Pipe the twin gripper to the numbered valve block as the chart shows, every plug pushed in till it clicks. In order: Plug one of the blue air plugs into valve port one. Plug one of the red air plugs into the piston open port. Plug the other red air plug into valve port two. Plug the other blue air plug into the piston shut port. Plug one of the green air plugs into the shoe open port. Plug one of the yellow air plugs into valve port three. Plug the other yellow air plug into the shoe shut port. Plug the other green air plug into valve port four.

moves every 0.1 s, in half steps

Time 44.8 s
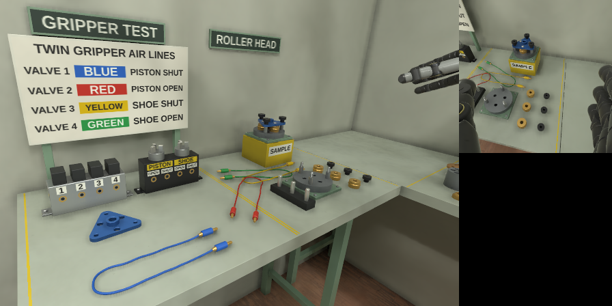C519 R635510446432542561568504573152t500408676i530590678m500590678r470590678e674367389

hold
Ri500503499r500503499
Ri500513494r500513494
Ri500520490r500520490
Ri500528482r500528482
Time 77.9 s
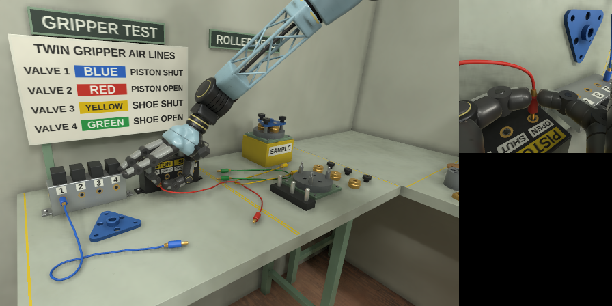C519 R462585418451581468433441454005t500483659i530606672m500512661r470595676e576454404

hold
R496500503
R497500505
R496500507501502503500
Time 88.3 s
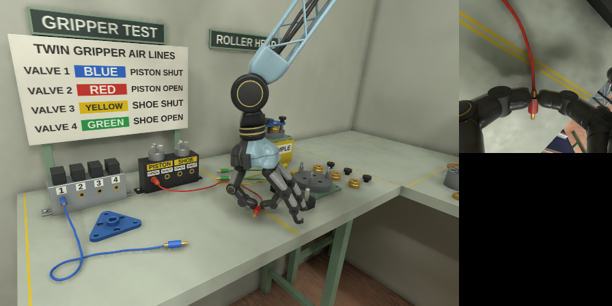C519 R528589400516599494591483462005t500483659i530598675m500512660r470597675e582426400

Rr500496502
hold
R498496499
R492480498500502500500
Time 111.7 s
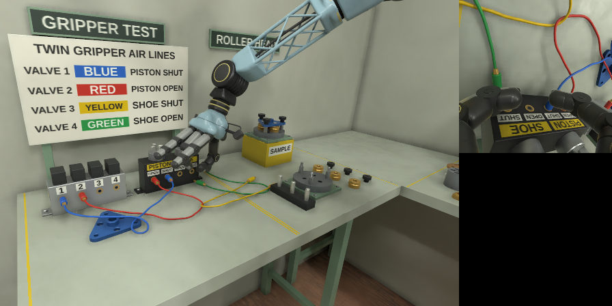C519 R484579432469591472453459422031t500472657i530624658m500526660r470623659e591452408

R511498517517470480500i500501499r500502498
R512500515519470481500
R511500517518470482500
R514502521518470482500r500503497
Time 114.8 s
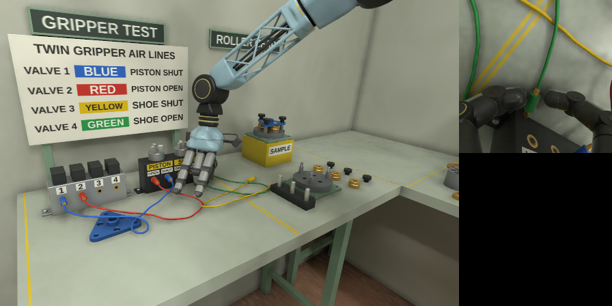C519 R490594439495599484474483405018t500478658i530625657m500519660r470621660e574458404

Rt500503500m500495500
Rt500504500m500495500
Rt500504500m500495500
R500498500t500504500m500495500
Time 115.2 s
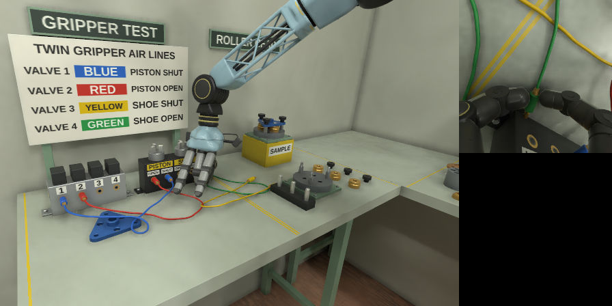C519 R490594439495599484474483405009t500481659i530625657m500513660r470621660e574458404

Rt500500499m500499499
Rt500504497i500497503m500493496r500502498
Rt500505497i500494505m500492496r500500499
Ri500493506m500492496r500499501
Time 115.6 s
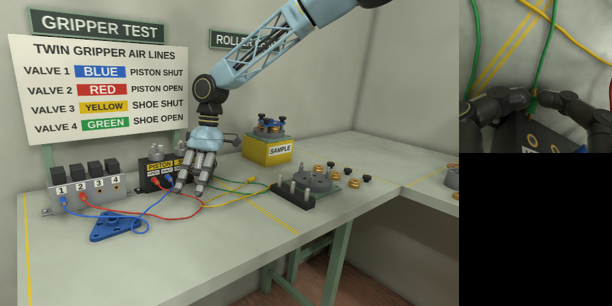C519 R490593439495599484474483405006t500482658i530623659m500512660r470619662e574458404

Rt500506497m500491496r500499500
Ri500493505m500491495r500499500
R500498500i500492506m500490495r500497502
R500494500t500507496i500492506m500489494r500492506
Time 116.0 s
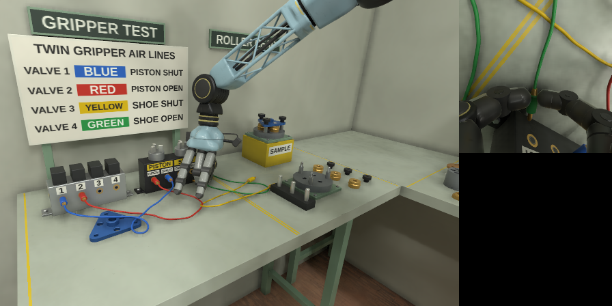C519 R490593439495599484474483405006t500482658i530614665m500512660r470617663e574458404

R500488500i500492505
R500480500i500492505r500492505
R501476498i500493504r500492505
R501482498i500492504r500492505
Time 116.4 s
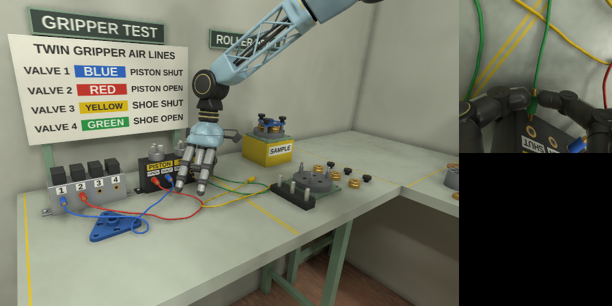C519 R490590439495599484474483405006t500482658i530605671m500512660r470607670e575455404

Rr500492505
Ri500494503r500494503
Ri500494503
R500496500
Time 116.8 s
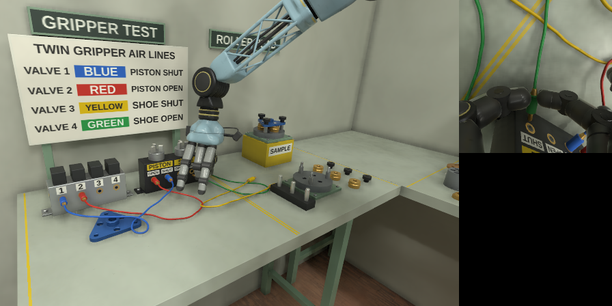C519 R490589439495599484474483405006t500482658i530597675m500512660r470599675e575454404

R498482499497502501500r500497501
R499466497495506502500
R498460490487514504500r500496501
R498468483479520505500
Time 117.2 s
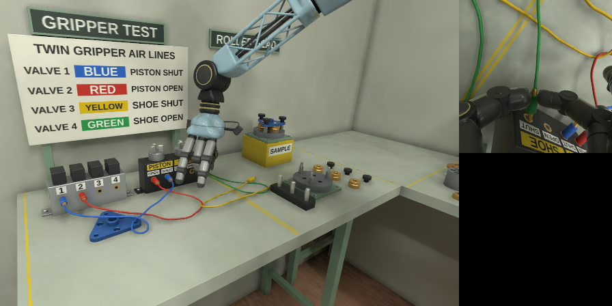C519 R490583438493598480470478407006t500482658i530595676m500512660r470596676e578451404

R496482478476524508500t500508496m500488493
R495492475475526509500t500510495m500486492
R497498471477526510500t500511494m500483490
R497500471476524512500t500512493m500481488
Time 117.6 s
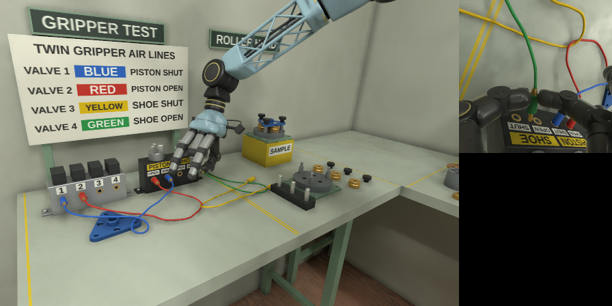C519 R489581433482592466456462419006t500483658i530595677m500512660r470594676e585455407

R495502470477524513500t500513492m500479486
R495504470476526515500t500514491m500477485
R494504472478526516500
R493506474478524516500
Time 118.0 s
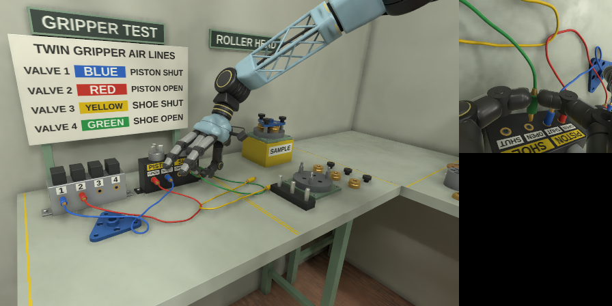C519 R487581427467584457447445435005t500483658i530595677m500512661r470594676e595460410

R486512479480522517500
R476516485483520516500
R472518501490512511500
R475516518t500513492m500479486r500500501
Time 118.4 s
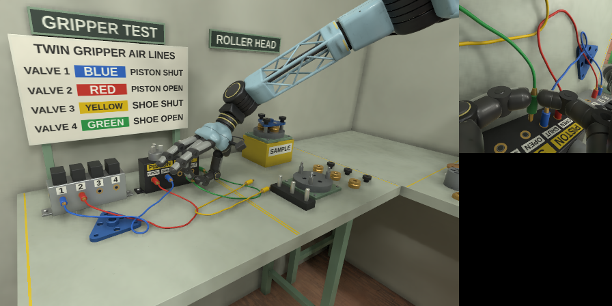C519 R483584424453575453445434449005t500483658i530595677m500512661r470594676e600469411

R485510517t500512493i500499500m500481488r500499501
Rt500508495i500497501m500486492r500497502
Rt500507496i500498500m500489493r500498501
Ri500500499
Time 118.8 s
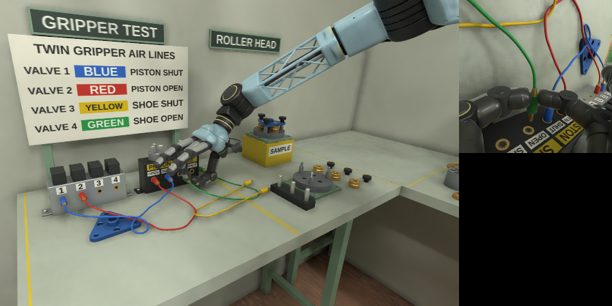C519 R481585426453574453445433450005t500483658i530592677m500512661r470593677e598472410

Ri500501499r500501499
R499500502
R496496507499500497500
R494496512499498497500
